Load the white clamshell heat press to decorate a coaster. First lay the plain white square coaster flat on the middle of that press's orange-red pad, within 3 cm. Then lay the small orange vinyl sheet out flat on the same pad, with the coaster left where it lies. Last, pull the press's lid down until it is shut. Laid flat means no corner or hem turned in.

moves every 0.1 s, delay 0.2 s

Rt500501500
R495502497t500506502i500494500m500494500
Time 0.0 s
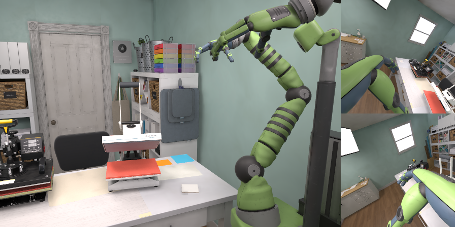C511 R545492507476561424404494526118t515472641i523610644m506610644e643532524 L543492410467564569590500543118t515527641i523390644m506390644e650520348

R487504493501499501500t500511502i500488500m500488500
R474509485502497502500t500511504i500488500m500488500
R460515476503494503500t500512501i500488500m500488500
R446522466504491504500t500509499i500488500m500488500
R436529458506487506500t500505498i500488500m500488500
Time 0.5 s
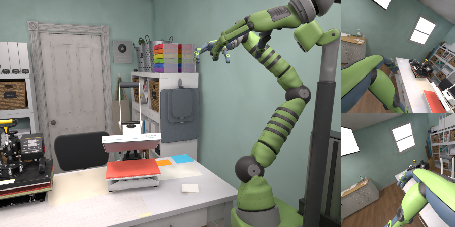C511 R540494505477562425403493524099t515483645i523598644m506598644e641531525 L543492410466564569590500543118t515527641i523390644m506390644e650520348

R432536451509482509500t500505500i500488500m500488500
R434541448511477513500t500506501i500488500m500488500
R444546447514471517500i500488500m500488500
R456550448516466520500t500507499i500490500m500489500
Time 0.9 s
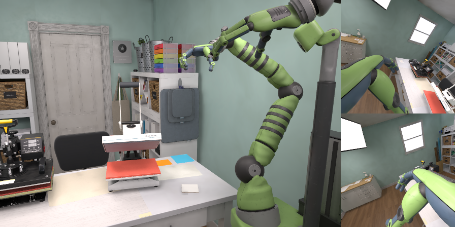C511 R521503492484566426401485508077t515490646i523582644m506582644e630527532 L543492410466564569590500543118t515527641i523390644m506390644e650520348

R469555453517462522500t500507501i500495500m500495500
R480559458517459522500t500511502i500497500m500497500
R490564465516457522500t500512502
R498567472516456521500t499500500e449504529
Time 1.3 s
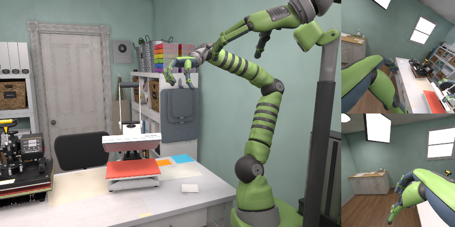C511 R508520477495576435411468469055t515500645i523571644m506571644e613526546 L543492410467564569590500543118t515527641i523390644m506390644e650520348

R505572481515455520500t500507501i499493498m500496499
R510575490515454520500t500502500i500499500m500499500
R514579500514453519500t500504500i500502500m500501500
R516583510514453518500t500502500i500502500m500501500
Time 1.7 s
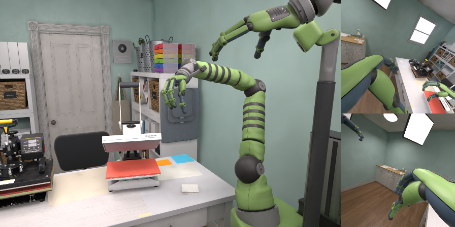C511 R507542469505586450445460427043t515509647i523566643m506568643e598528555 L543492410467564569590500543118t515527641i523390644m506390644e650520348

R517585519514454517500t500513501i499493498m500496499
R517586527514456515500t500502500i500501500m500501500
R516585534514459514500i501503501m500502500
R515583541514461512500
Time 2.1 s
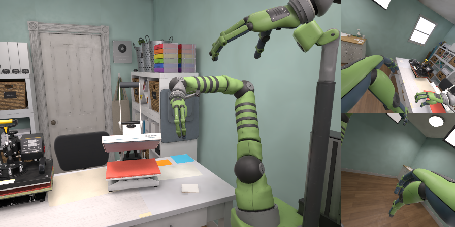C511 R512569473508594467496468405034t515517647i522564642m506567643e588529558 L542492410467564569590500543118t515527641i523390644m506390644e650520348

R513580546515464510500
R513577551515466508500
R512575555515469506500
R512572559515471505500
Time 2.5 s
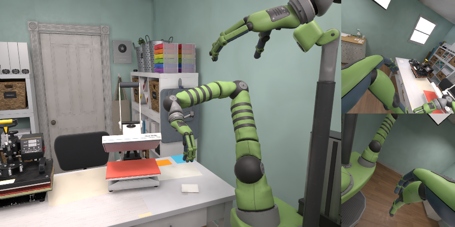C511 R516596487505599485539484409041t515513646i523569644m506570643e582528557 L542492410467564569590500543118t515527641i523390644m506390644e650520348

R512569563516473503500
R512565567516475502500
R514560571517476499500
R516555574517477497500
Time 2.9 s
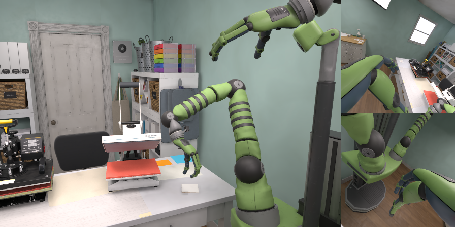C511 R520619506502600502566500425042t515513646i523569644m506570643e578526554 L542492410467564569590500543118t515527641i523390644m506390644e650520348

R518548574517479495500
R519539571516481494500
R519532568515482493500
R519524566513483491500e452482434
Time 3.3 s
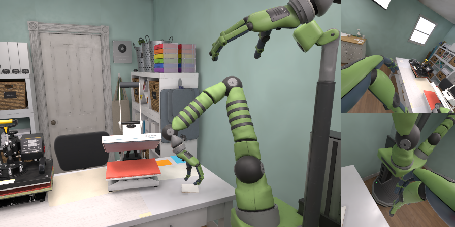C511 R525636530503598519583508444042t515513646i523569644m506570643e570521545 L542492410467564569590500543118t515527641i523390644m506390644e650520348

R520519566513484490500
R521516568512485489500
R522517575512485488500
R523517579511486488500
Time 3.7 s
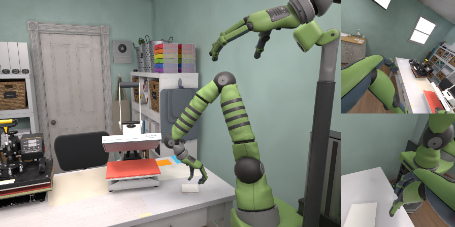C511 R532644552508594533592506461042t515513646i523569644m506570643e555517525 L542492410467564569590500543118t515527641i523390644m506390644e650520348

R522516577509489489500e444524493
R519514567507492491500e462523514
R515511552505495494500e479517524 L501499500
R510508536e489512521
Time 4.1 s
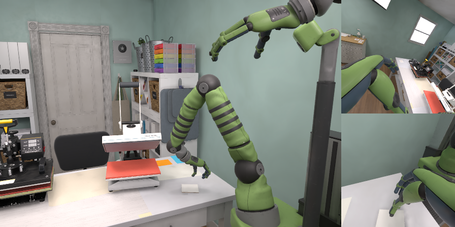C511 R539649576514589544597497475042t515513646i523569644m506570643e536523519 L542492410467564569590500543118t515527641i523390644m506390644e650520348

R505504520e495506513
Re498503506
hold
hold
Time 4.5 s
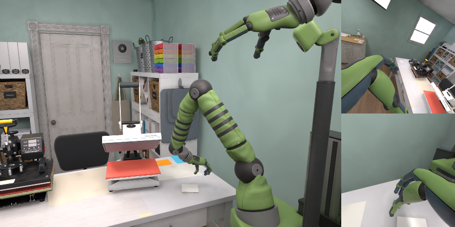C511 R542651588516587547597493478042t515513646i523569644m506570643e533526524 L542492410467564569590500543118t515527641i523390644m506390644e650520348

hold
R501499500500500500500
R501500500
R498504501e496504503
R494510502e490508506
R489520504e480516507
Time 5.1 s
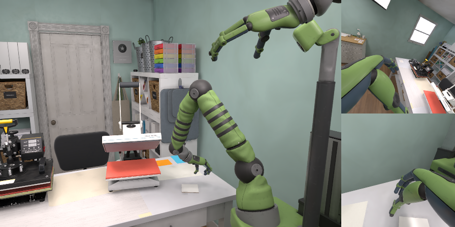C511 R542652588516586548597494478042t515513646i523569644m506570643e533526524 L542492410467564569590500543118t515527641i523390644m506390644e650520348

R486528505e474522510
R487532504e471525510
R490531502e476523511
R494526501e482519510
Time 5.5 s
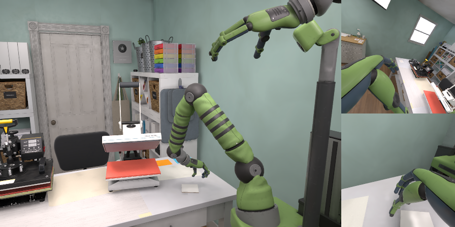C511 R538659589517586548597493478042t515513646i523569644m506570643e526532527 L542492410467564569590500543118t515527641i523390644m506390644e650520348

R498522499e487515510
R500515499e492510507
Re497505505
Rm500500501
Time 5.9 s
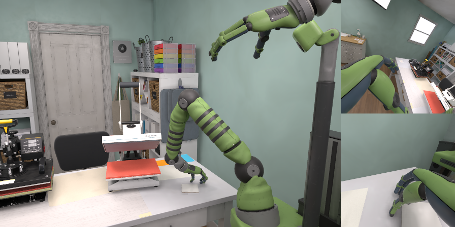C511 R537667590517586548597493478042t515512646i523569644m506570642e521538530 L542492410467564569590500543118t515527641i523390644m506390644e650520348

Rm499500502
hold
Rt498500500
R499503498
R495502494m499501502
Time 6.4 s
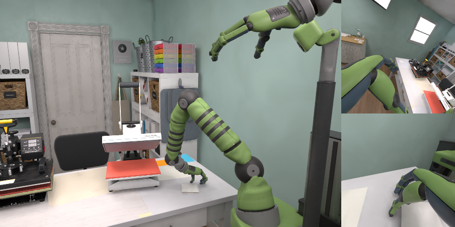C511 R537667590517586548597493478042t516512646i523569644m507569643e521538530 L542492410467564569590500543118t515527641i523390644m506390644e650520348

R492502488t498500500m498501503
R488502482
R486502478t498500500
R483503473
R481503469
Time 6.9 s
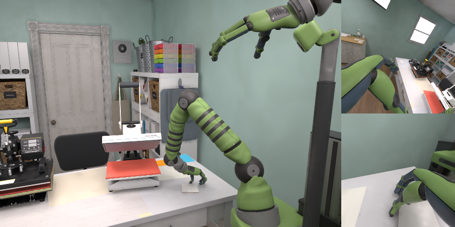C511 R535666587517586548597493478042t515512646i523569644m507570644e521537529 L542492410467564569590500543118t515527641i523390644m506390644e650520348

R479503466
R478503465m498499500
R479503465
R478503464
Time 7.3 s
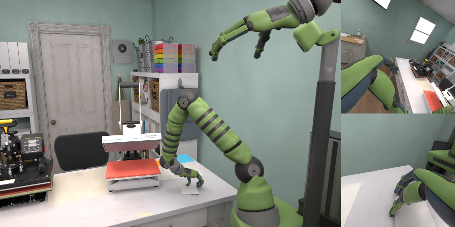C511 R529666577517586548597492478042t514512646i523569644m506571645e520537525 L542492410467564569590500543118t515527641i523390644m506390644e650520348

R479503464
R478503464
R478503464t500499499m499499500e491502481
R478503464m499499500
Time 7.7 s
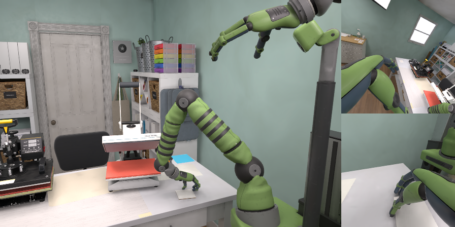C511 R522666567517586548597493478042t514512646i523569644m506570644e518537520 L542492410467564569590500543118t515527641i523390644m506390644e650520348

R478503464m499499501
R479502465
R479502465
R478502465
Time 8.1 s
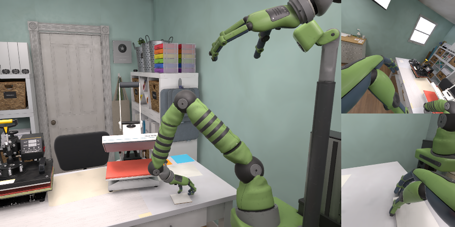C511 R515666556517586548597493478040t515514646i523569644m506569643e516537515 L542492410467564569590500543118t515527641i523390644m506390644e650520348

R478503464t499497499
R478503464
R478502464t499496499m500500501
R480502466
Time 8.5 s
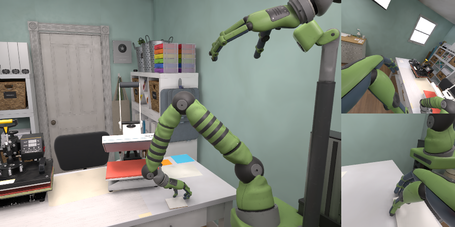C511 R509666545517586548597493478040t515514646i523569644m506569643e513539510 L542492410467564569590500543118t515527641i523390644m506390644e650520348

R482502469
R486502475
R490502484t499497499
Rm499500501
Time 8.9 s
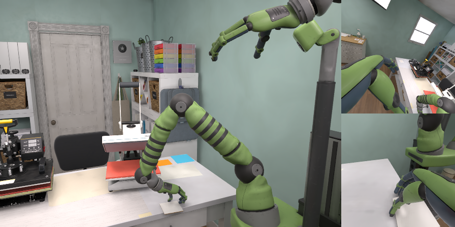C511 R503666535517586548597493478042t515512646i523569644m507569644e511540506 L542492410467564569590500543118t515527641i523390644m506390644e650520348

hold
hold
hold
R501494500t499503500i500496500m499496500
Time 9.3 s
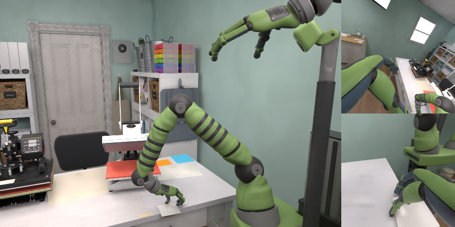C511 R501666532517586548597493478042t515512646i523569644m507570644e511540505 L542492410467564569590500543118t515527641i523390644m506390644e650520348

R502486501501501502500t500513501i499492498m499496499e511489499
R504480498503504504500t501528501i498484495m500491497
R506479493506507506500t502532499i498483494m500490496
R506482485510512510500t500490499i501506502m500501501
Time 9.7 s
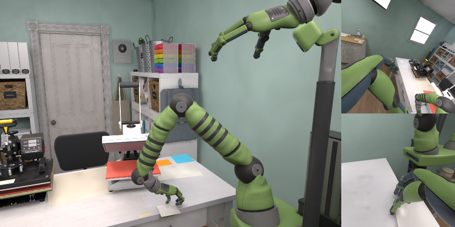C511 R501664532516586548597495477021t515526648i522560641m506565642e513538505 L542492410467564569590500543118t515527641i523390644m506390644e650520348

R505485479513516513500
R504489480513515512500i501511504
R504494486
R502497494504505504500
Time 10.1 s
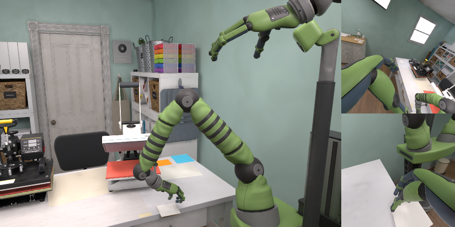C511 R502659528514582555594507466029t515520647i523564643m506565643e517534504 L542492410467564569590500543118t515527641i523390644m506390644e650520348

R502499498
hold
hold
R501499496502503503500
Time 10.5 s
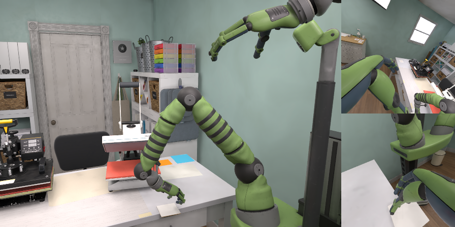C511 R502658526513580559591514460034t515517647i523565644m506565643e519532502 L542492410467564569590500543118t515527641i523390644m506390644e650520348

R500499491505506506500
R500499484509510510500
R499498479511513513500
R499499478511513513500
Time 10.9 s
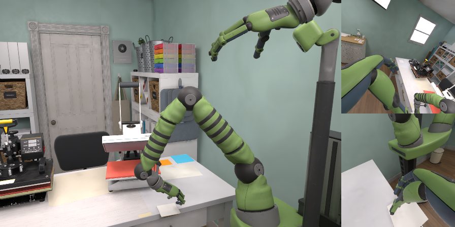C511 R502657524512578561588520457034t515517647i523565644m506565643e520531501 L542492410467564569590500543118t515527641i523390644m506390644e650520348

R499499481510511512500
R500500484508509511500
R500500485507508510500
R499500483508509511500
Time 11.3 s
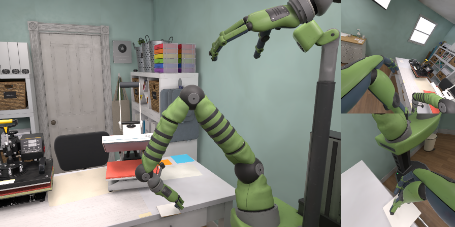C511 R501657518511572569578537449034t515517647i523565644m506565643e522530496 L542492410467564569590500543118t515527641i523390644m506390644e650520348

R498501482508510512500
R498501483508509512500
R499501485507508511500
R499502483508508512500
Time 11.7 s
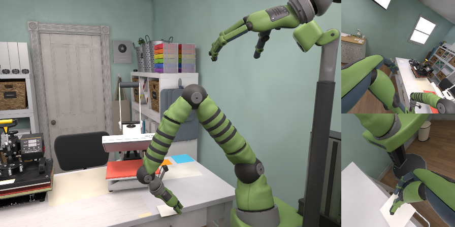C511 R501657513509567574567551446034t515517647i523565644m506565643e524529492 L542492410467564569590500543118t515527641i523390644m506390644e650520348

R498504480510509515500
R496508474513512521500e510500458
R495511471516514527500e514503444
R496513473516515529500e516506436
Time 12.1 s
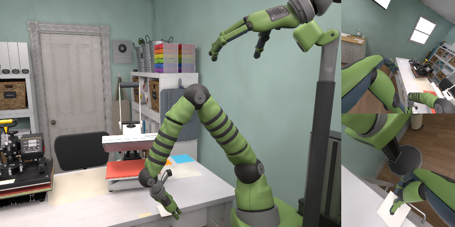C511 R499658507507560580553566446034t515517647i523565644m506565643e526528484 L542492410467564569590500543118t515527641i523390644m506390644e650520348

R497513478515513528500
R497512485511510522500
R498510491508506517500
R498511496507505514500
